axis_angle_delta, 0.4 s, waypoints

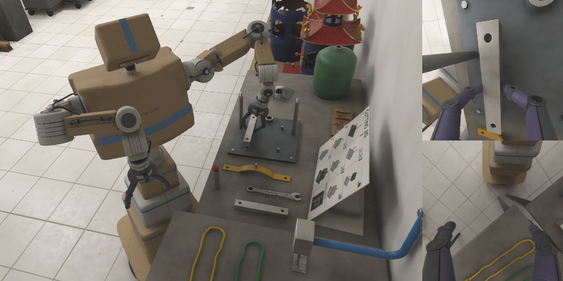R 390 -123 198, 0 0 -100, 0 100 0, 126, tips 0 -74 146, 0 74 147. L 150 458 61, -19 -20 -96, 68 68 -27, 25, tips 0 21 146, 0 -20 146. Base. Camera 1155 -266 1066, -67 34 -65, 50 87 -6

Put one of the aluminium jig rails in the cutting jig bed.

right position: 0.0 0.0 0.0
left position: 0.0 0.0 -2.3; rotation: 0.69 -0.72 0.00 0.2; gripper: 1.0; thumb: 0.0 -3.0 -1.5; index: 0.0 4.0 -2.3
base: 0.0 0.0 0.0
